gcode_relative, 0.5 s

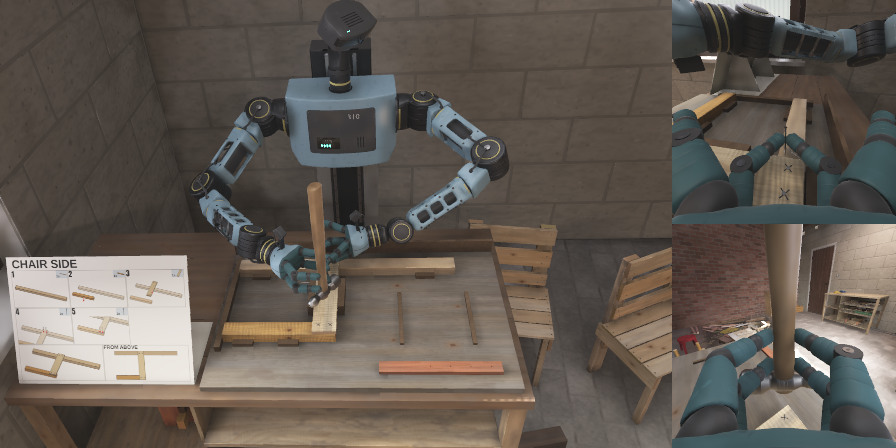R 672 -39 202, 60 80 0, 80 -60 0, 16, tips 19 -16 130, 19 16 131, -19 17 130, -19 -17 130. L 458 -65 108, 16 -98 -11, -99 -16 0, 112, tips 19 91 116, 19 -91 117, -19 -6 131, -19 10 131. Base. Camera 1608 74 1083, -79 -6 -61, -3 100 -6

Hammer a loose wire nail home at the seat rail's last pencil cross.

T1 G91 G1 X0.0 Y0.0 Z0.0 A0.0 B0.0 C0.0 S1.4
T2 G91 G1 X0.8 Y-0.2 Z1.2 A0.1 B0.1 C0.4 S111.7
